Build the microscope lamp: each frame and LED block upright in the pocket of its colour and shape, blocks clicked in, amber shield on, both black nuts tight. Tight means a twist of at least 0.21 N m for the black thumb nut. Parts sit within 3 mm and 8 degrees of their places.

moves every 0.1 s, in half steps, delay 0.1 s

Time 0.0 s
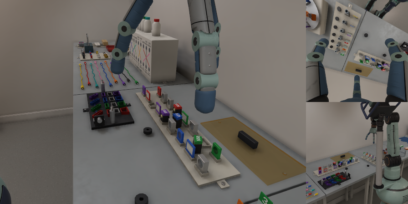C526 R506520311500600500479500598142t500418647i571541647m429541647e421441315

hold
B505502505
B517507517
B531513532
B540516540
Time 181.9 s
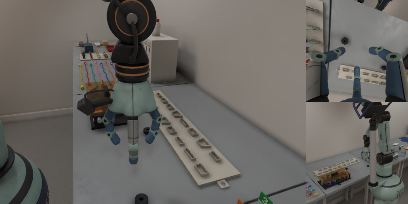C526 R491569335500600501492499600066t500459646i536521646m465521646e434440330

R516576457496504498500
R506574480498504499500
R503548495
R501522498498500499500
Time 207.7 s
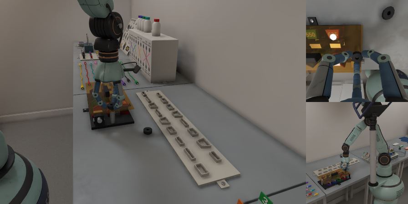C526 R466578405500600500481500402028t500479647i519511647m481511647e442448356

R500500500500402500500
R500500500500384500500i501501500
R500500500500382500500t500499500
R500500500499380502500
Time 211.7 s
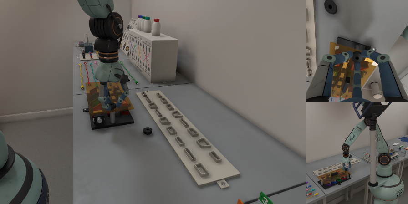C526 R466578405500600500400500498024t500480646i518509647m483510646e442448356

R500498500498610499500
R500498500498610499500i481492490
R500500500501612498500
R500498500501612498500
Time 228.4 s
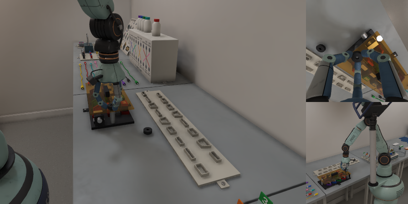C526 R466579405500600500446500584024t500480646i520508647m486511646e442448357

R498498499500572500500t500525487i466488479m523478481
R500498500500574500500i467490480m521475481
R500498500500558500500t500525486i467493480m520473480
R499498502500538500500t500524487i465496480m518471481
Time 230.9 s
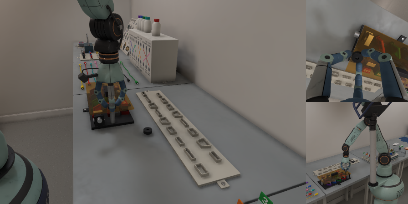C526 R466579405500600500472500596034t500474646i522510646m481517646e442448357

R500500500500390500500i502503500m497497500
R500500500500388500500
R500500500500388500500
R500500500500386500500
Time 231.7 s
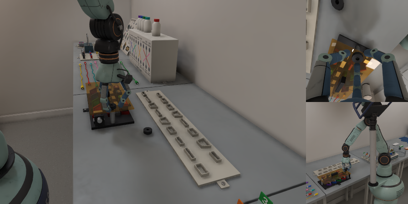C526 R466579405500600500407500463039t500472646i524514646m477514646e442448357

R500500500498468499500
hold
R500500500500500500500
hold
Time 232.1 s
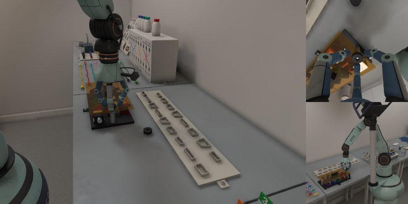C526 R466579405500600499419500441039t500472646i524514646m477514646e442448357

hold
Rt500501500m501499500
R500500500500502500500t500504500i497498500m503498500
hold
R500500500500504500500t500504500m504498500
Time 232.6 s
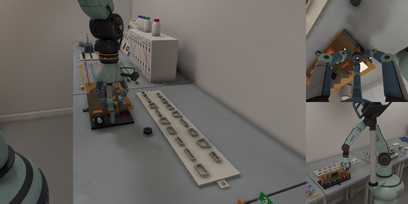C526 R466579405500600500419500442036t500475646i523514646m478513646e442448357

Rt500504500i497498500m504498500
R500500500500502500500t500504500m504498500
R500500500500504500500t500504500i497498500m499500500
R500500500500508500500t500504501i497498501
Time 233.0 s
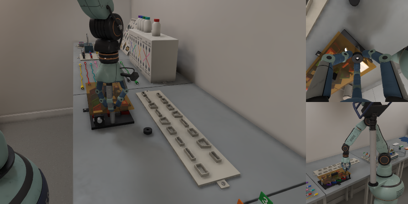C526 R466579405500600500418500443028t500479646i520512646m481511647e442448357

R500500500500526500500t500499500i501500500m501499499
R500500500500544500500t500508496i489494495m513492494
R500502500500556500500t500515492i481490489m521488489
R500500500500564500500t500513494i483492492m517490492
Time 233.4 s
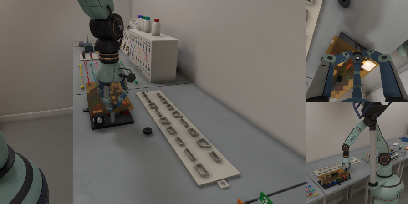C526 R466579405500600500406500465025t500481646i519509646m482511646e442448357

R501500498500572500500t500514493i480492490m518487490
R499500497500578500500t500516492i476493488m519483488
R499500497500580500500t500519490i471494485m519479485
R499498497500574500500t500521488i468496482m520475482
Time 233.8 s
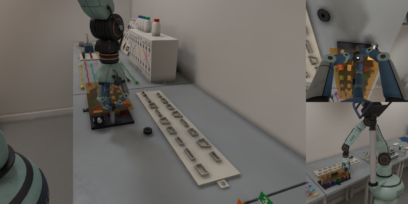C526 R466579405500600500401500511024t500482646i521503645m488516645e443448357

R500498500500546500500t500523486i466498481m521470479
R499498502500518500500i466501482m520467478
R500500500500500500500i466503482m519466478
Rt501522487i465505482m519465477
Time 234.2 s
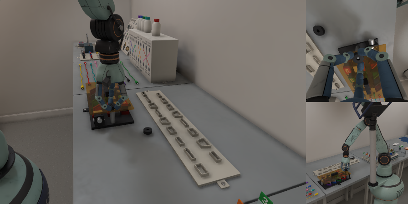C526 R466579405500600500410500544023t500483645i520499644m490518645e443448357

Rt501522488i465506483m518464478
Rt501522487i464507482m518463477
hold
Rt501520489i466505484m519465478
Rt500510496i483500494m512485492
Rt500499500i501500500m500501500
Rt500498500i502502500m498502500
R498500499t500496500i503503500m496502500
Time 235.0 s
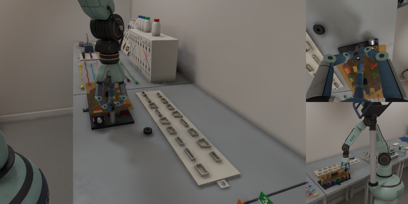C526 R466579405500600500410500543026t500482645i522499644m489519645e443448357

Rt500490501i507508501m489502501
Rt500487501i507513502m486499501
Rt500491501i503513502m489497501
hold
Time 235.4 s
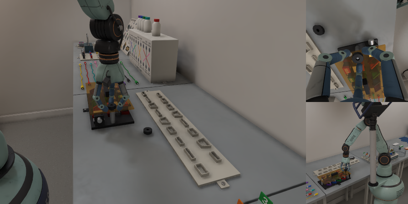C526 R466579405500600500410500543043t500470646i528508646m477519646e443448357

Rm498498500
hold
Ri500501500m499499500
R500498500
R500496500i500501500
R500494500
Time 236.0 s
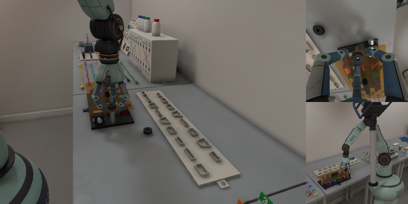C526 R466579405500600500410500543046t500468647i527515646m473516646e443448357

R502478501
R503456499
R530452486500498500500
R567464472500496500500
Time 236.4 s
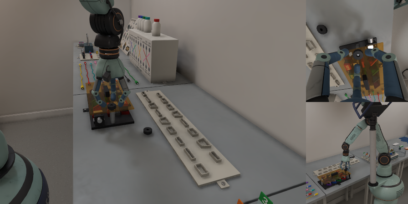C526 R466574405500600500410500543046t500468647i527515646m473516646e440446353

R591480465500494500500
R600494461500494500500
R593516461498494499500
R584542466498496499500
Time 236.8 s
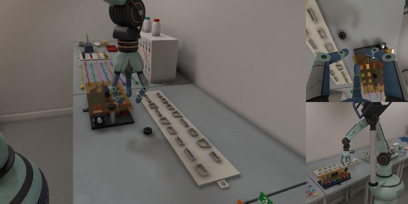C526 R484569398499600501408499540046t500468647i527515646m473516646e444446349

R561566476498496499500
R532580487499496497500
R511566497
R501538498501498498500
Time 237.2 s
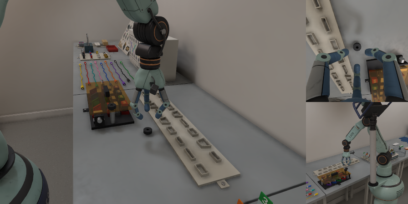C526 R498582393499600500407500537046t500468647i527515646m473516646e456453355

R498514499
R498504499
hold
hold
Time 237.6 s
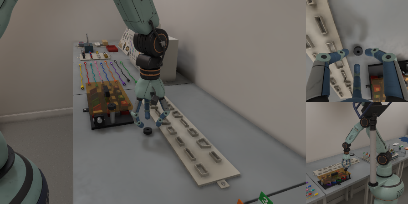C526 R498587393500600500407500536046t500468647i527515646m473516646e459455357

hold
R498510499t500505500i496498500m503498500
R496520495
R497526496t500505500i496498500m503498500
R499528497t500505500i496498500m503498500
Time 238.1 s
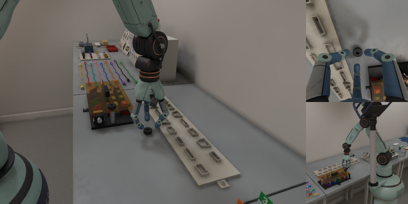C526 R497589392500600500407500536041t500472647i525514646m475514646e460456357

R500524500t500505500i496498500m503498500
R500518500t500505500i496498500m503498500
Rt500505500i496498500m503498500
Rt500505500i496498500m504498500
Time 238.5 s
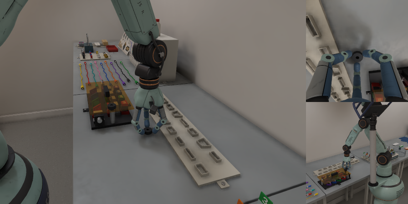C526 R497594392500600500407500536031t500478647i520512646m478512646e462459359

Rt500505500i496498500
Rt500501500i499499500m501500500
Rt500505497i493495496m506496497
Rt500510495i487492493m513492494
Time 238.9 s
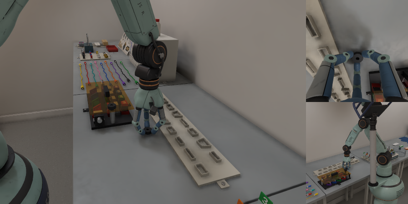C526 R497594392500600500407500536027t500481647i519511647m480512647e462459360

R500498500t500513493i483490490m516490491
R500478500i484491492m516491492
R499454502499498502500
R498426504500486500500t500512495
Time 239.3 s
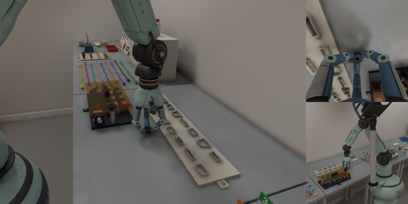C526 R497592392500600500407500536024t500482646i517510646m481511646e461458359

R495412509500470500500
R484410526500460500500
R472420544500456500500
R459450564499456502500
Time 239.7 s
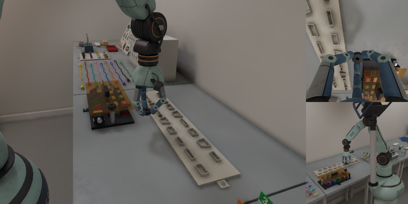C526 R496574395500600500402500517024t500482646i517510646m481511646e452450352

R449478579499456502500
R445496586500456500500
R445500586500456500500
R446502584502456501500
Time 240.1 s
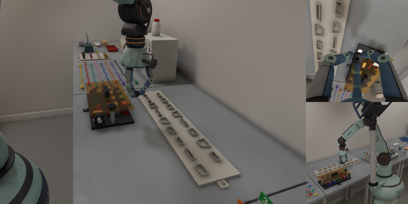C526 R486567408500600500401500488024t500482646i517510646m481511646e446449356

R444502584501456503500
R443500585501456503500
R443500585502456501500
R444500584502456501500
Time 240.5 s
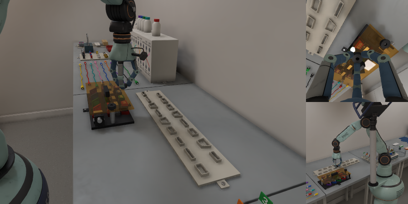C526 R473568426500600499410500456024t500482646i517510646m481511646e444453366

R443500585502456501500
R445502586502456501500
R446502584502458501500
R445502586502456501500
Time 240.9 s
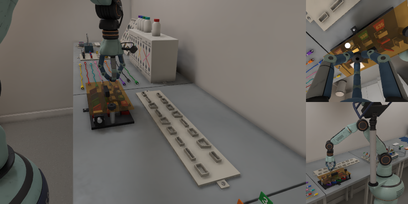C526 R459568447500600499433500426024t500482646i517510646m481511646e440458377

R444502584500456500500
R452512574500460500500
R460522562502466501500
R477522535502478501500
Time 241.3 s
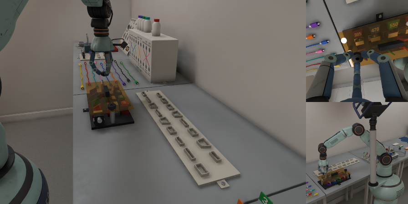C526 R447569465500600499460499408024t500482646i517510646m481511646e435466389

R492514511502490501500
R500506500
hold
hold
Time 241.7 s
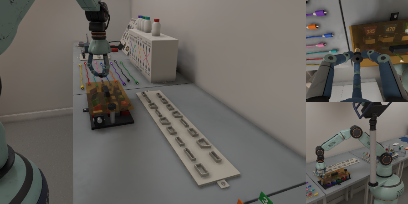C526 R443572469500600500470500404024t500482646i517510646m481511646e434470393

hold
hold
R500508500i484492492m514490493
R502516501
R502520501
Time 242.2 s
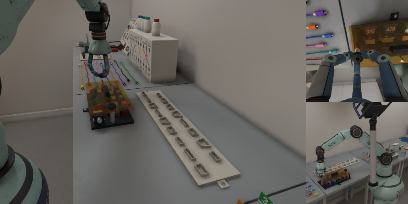C526 R444573469500600500470500405024t500482646i517510646m481511646e434470393

R500518500t500510496i487493494m513492494
R500514500t500508497i489494495m511494495
R500512500
R500508500
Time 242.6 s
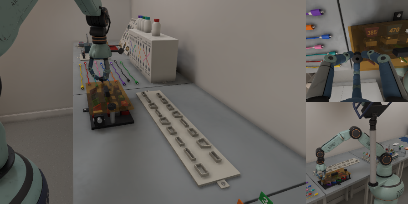C526 R444576469500600500470500405024t500482646i517511646m481510646e435472394

Rt500509496
Rt500510495i487493493m513492493
Rt500511494i485492492m515492492
R500504500500506500500t500512494i484491491m516491491
R500504500500542500500m517491491
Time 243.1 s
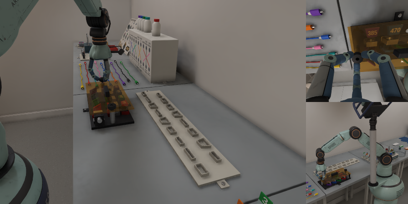C526 R444577469500600500470500405024t500482646i517511646m481511646e435472394

R500504500500582500500
R500504500500602500500i483491491m516490492
R498504499498606499500m515489492
R498504499498606499500
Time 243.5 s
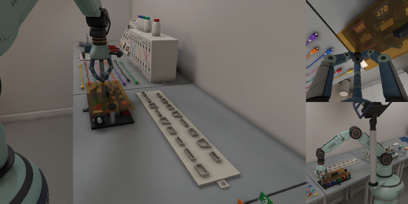C526 R444577469500600500428500431024t500482646i518510646m482512645e435472394

R500504500500606500500
R498504499500606500500
R497504501500606500500
R499504502500606500500
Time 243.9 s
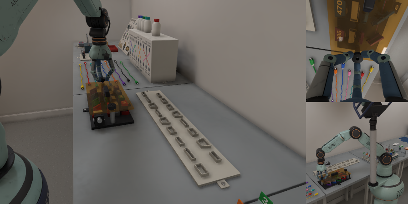C526 R444577469500600500401500512024t500482646i518510646m482511645e435472394

R499504502500606500500
R499504502500606500500
R499504502500606500500
R498504504500606500500
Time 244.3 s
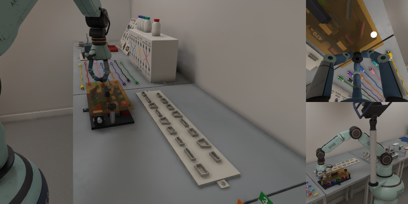C526 R443578469500600500439500579024t500482646i518509646m482511645e435472394

R498504504500606500500t500513494i481493491m513490493
R498504504500606500500
R501504503500604500500
R501504503500606500500
